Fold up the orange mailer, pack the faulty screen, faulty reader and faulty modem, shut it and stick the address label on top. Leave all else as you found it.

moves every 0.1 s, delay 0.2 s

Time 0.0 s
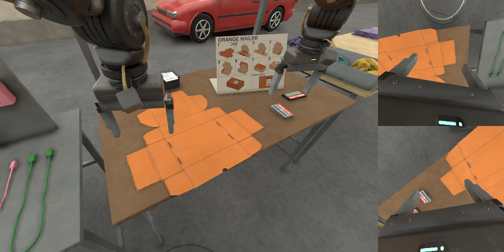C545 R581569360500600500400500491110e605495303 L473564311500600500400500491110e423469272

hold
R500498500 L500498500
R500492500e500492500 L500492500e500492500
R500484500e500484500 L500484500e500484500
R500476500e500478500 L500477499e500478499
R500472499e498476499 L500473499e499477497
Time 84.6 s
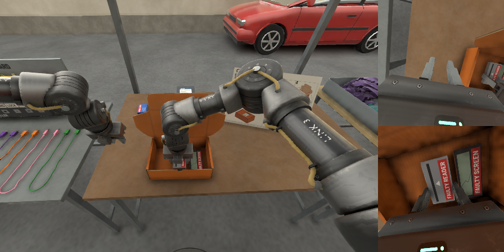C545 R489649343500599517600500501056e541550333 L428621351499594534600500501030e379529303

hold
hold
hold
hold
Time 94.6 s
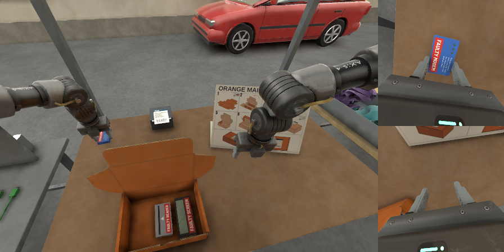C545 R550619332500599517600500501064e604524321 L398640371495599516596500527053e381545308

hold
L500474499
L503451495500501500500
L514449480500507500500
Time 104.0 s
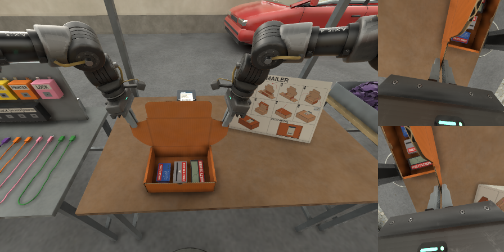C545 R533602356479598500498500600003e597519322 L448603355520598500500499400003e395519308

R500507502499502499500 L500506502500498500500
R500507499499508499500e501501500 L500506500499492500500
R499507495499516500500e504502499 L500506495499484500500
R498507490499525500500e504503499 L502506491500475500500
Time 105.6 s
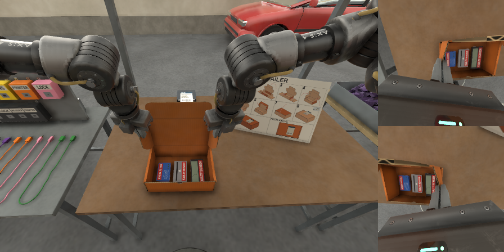C544 R522603344497598522599500516002e579512326 L459603344503597522599500486002e405515312

R486505505499534500540e464492499 L515505505498467500540e535494506
R493505504499518500540e480495499 L509504503499482500540
R500505502499500500540 L501504501499500500540
R507500500499483500540 L493502500499518500540
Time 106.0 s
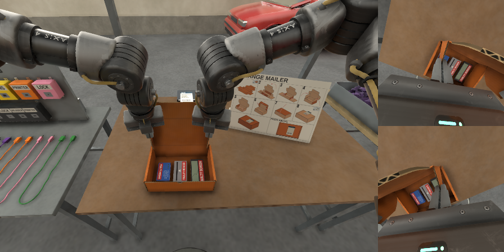C544 R516603344507598520595500468006e565509326 L465603344492598521594500535002e417512314

R512494498500472500532 L489495498499529500538
R513485498500468501500 L487485497500532500500
R512476499500471501460 L487476498500528500460
R506463500500482500460e520477483 L489465499499516499460
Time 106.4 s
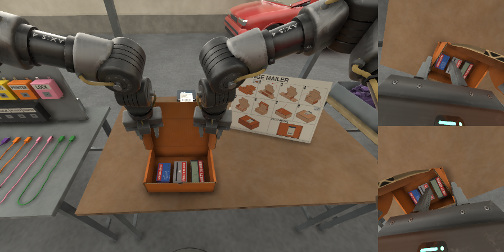C545 R520603343502598520600499494060e575507323 L462603343498598521600501508057e409511310

R499452502499494500460e506470479 L490458499498502499460
R487448505496502499460 L488467499497487499460
R478452508493505499467 L485483498495475498460e499490493
R470458513492506499500 L483494500493469498500e500491494
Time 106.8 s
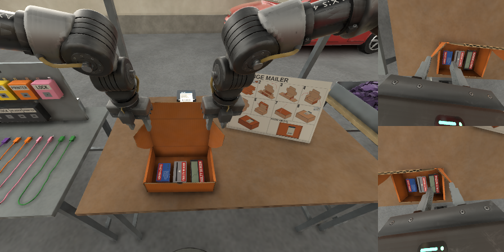C545 R521590344497598520599500516033e580500318 L458591343502598520600500490040e402505304

R467467516491506499500e454484491 L481497501492468498500e499491493
R467480516492505499500e450489492 L480498500493469498500e495496495
R469492516494504499500e452499497 L479497498493469498500e491500497
R470500516495504500500e455508502 L480497498493469498500e493497494
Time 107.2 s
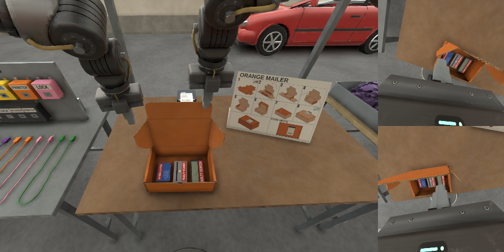C545 R511572348499600509600500508000e566492313 L451586342499599511596498529000e402500302

R472504516495504500500 L482497499494471498500e494496494
R482504511 L488499500496481499500
hold
hold
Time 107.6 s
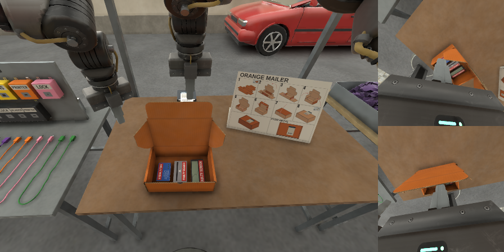C545 R497570356500600500600500502000e545494313 L442584342499600501572500569000e399500299

hold
hold
L500500500
R499500500 L499500500
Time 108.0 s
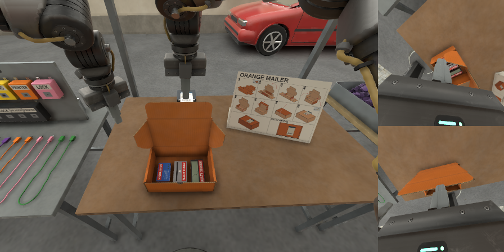C545 R496571356500600500600500502000e544494313 L442584342499600500570500571000e398500300

R499499499 L499499499
R500499499
hold
hold
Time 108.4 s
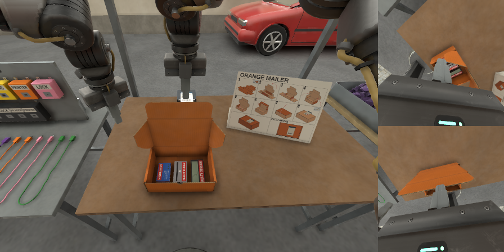C545 R496570356500600500600500502000e545494313 L442584342499600500570500571000e399500299

hold
R500506499
R501511497
R501511496
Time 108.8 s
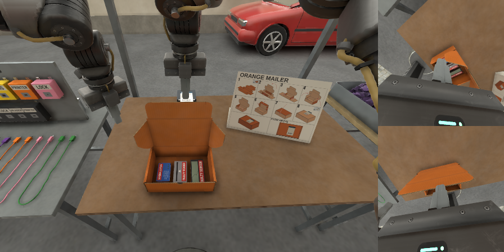C545 R496571356500600500600500502000e545494313 L442584342499600500570500571000e399500299

R501507496
R500504493
R500503490
R500505485
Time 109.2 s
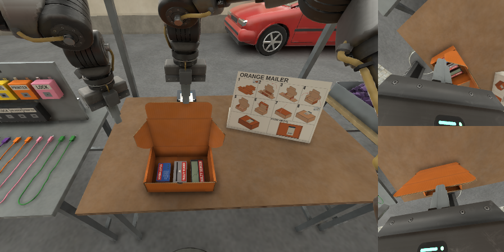C545 R497574354500600500600500502000e547495315 L442584342499600500570500571000e398500299

R500506482
R500510478
R500515477
R500523477
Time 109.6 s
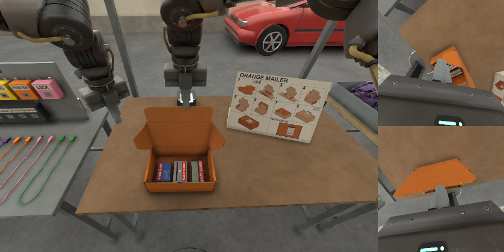C544 R497575348500600501600500501000e550495315 L442584342499600500570500571000e398500300

R500531481
R500538486
R500538491
R500536494
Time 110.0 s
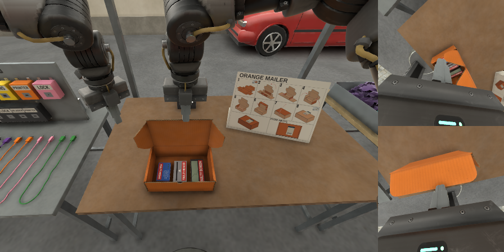C544 R497584339500600500600500501000e554498319 L442584342499600500570500571000e398500300

R500534498
R500530504
R500527509 L500501501500498499500
R500523513 L500506503499491498500
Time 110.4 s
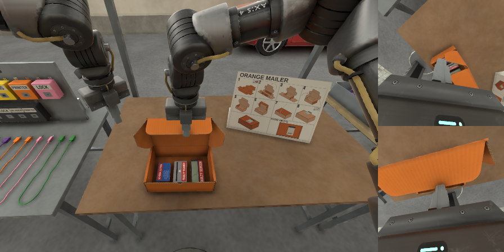C544 R497596337500600500600500502000e554505323 L442584342499600500570500571000e398500300

R500519514 L500512504498484496500
R500511509e495505502 L500514505498480496500
R501502501500500501500 L500514505498478495500
R506483484500503508500 L500513504499478495500
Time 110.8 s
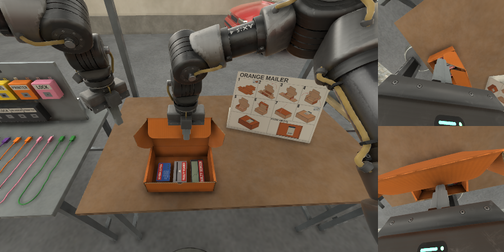C545 R497604342500600500600500502000e552511326 L442588343504600498556499583000e396504301

R515469469501506517500 L500514503499479495500
R537470471502507521500 L502513503498479496500
R556482482502507522540 L504512503498479496500
R564488497501508523540e617523473 L503511504498478496500e490512501
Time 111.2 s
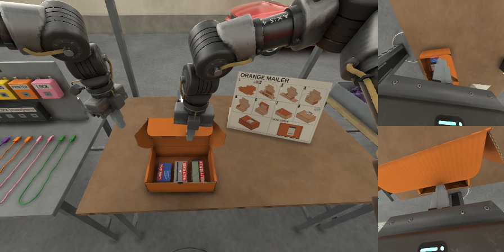C544 R503596333482598502598518496000e576508324 L442594345511599498528498596000e392511303

R559491510501508523540e609533464 L502511504498480496500e490511500
R542492528501507522540e582537467 L502514503499486497500e494512502
R522495543501506519540 L504516502500493498500e498512505
R500503543501504511540 L507517502
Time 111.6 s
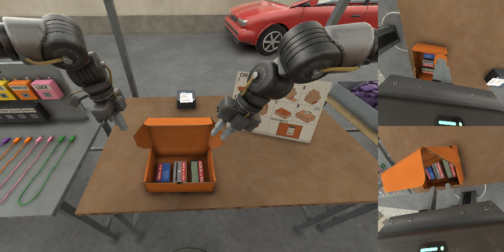C544 R525591337452587508586549487038e617520312 L442598346517599500501500600000e387516304

R485511533501502504540 L508516502
R484510517500500500533 L506511501
R492504506
hold
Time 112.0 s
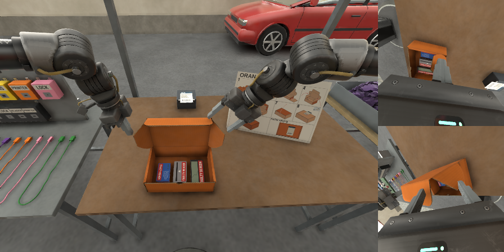C545 R524594350444582510581557484095e618527314 L446605346517598500499500600000e389520306

R501499498
hold
hold
hold
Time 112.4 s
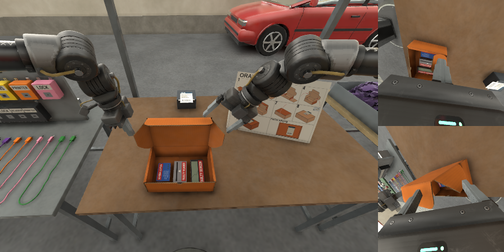C544 R523594350444582510581557484100e617527315 L446605347517599500499500600000e389520306

L499500500
hold
hold
hold
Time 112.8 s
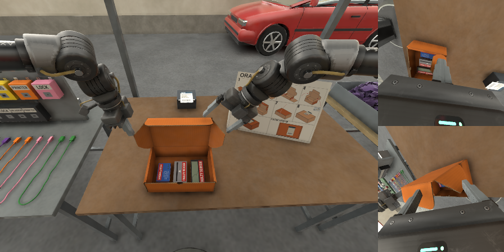C545 R523594350444582510581557484100e617527315 L446605347517598500499500600000e389520306

hold
R487504501 L511500499500499500500
R475507502501500500500 L521500497
R473509500 L524501494
R478508495 L520502491
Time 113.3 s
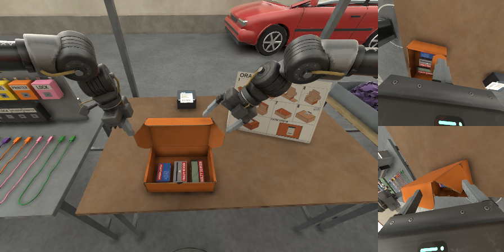C544 R520595351444582510581557484100e613528318 L449605347517598500498500600000e392520308

R482506488 L519503488
R485505483500499501500 L517504486
R491507476 L511507484
R496510471e501501499 L505511481
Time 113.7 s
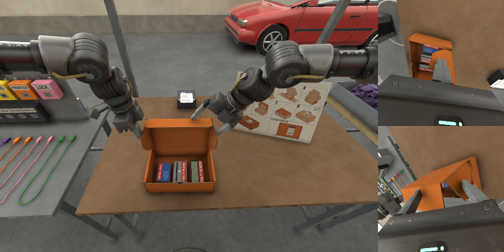C545 R511598348444582511581557485100e608529321 L457606342517599500498500600000e395521310

R500513470 L501514480e493506499
R500514471 L500516480e494507500
R501516473 L500518482e495509501
R501519476 L500518484
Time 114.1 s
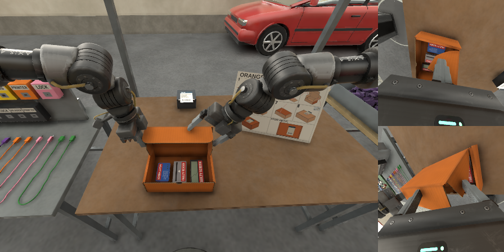C545 R510602337443581511580558485100e609530321 L459610335517599500498500600000e394523310

R501522478 L495512487
R501525479 L490501489500500500540
R502529481 L490477488499500501540
R502528483 L499456488498500502540
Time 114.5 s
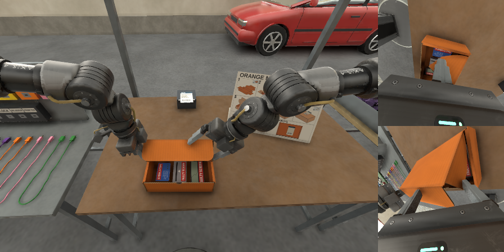C544 R510607327442580511579559487101e610535322 L458616329517599501498500600000e390526310

R502520490 L525461489498500504540
L550480491498500504540e552478515
R502503502 L561499494498500504540e563490522
L556510497498500503540e560501520
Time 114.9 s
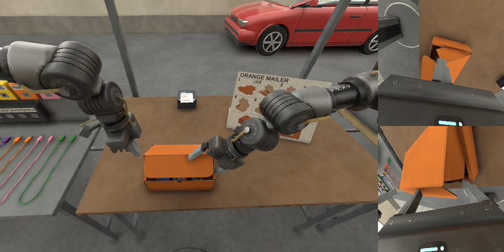C544 R511616320442581510580558486100e609540324 L459603324515599499498501600000e393517307

L545520498498501502540e551511518
L533523500499501501540
L518516500499500501540
L506506500500500500529
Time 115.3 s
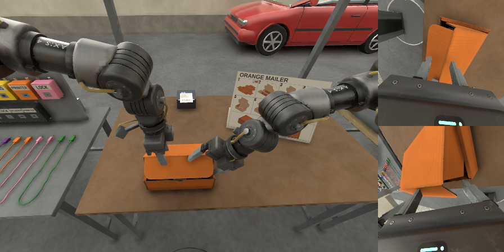C545 R510616320443581510580558486100e608540323 L481606322510599497498504600052e417516315

hold
R499501501500501499500 L499500500
hold
hold
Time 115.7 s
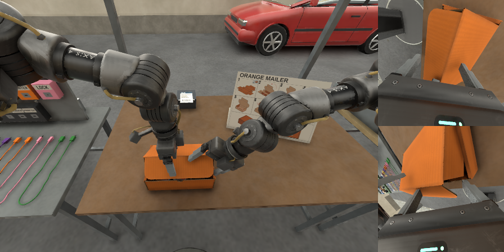C544 R511616320443581510580558486100e608540324 L486611322509600496499504600095e423520317

hold
hold
hold
L500499500
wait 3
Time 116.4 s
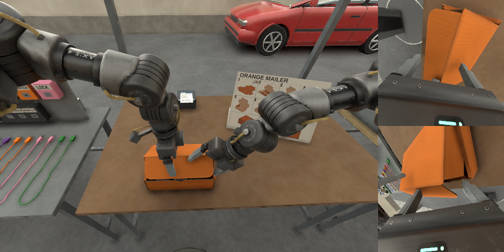C544 R510616320443582511580558485100e608540324 L486610322509599496499504600095e422519317

L499508505499499500490
L498515509499498501476
L498517509505498501500
L499513507514498501477
R500501501 L500510505519498500500
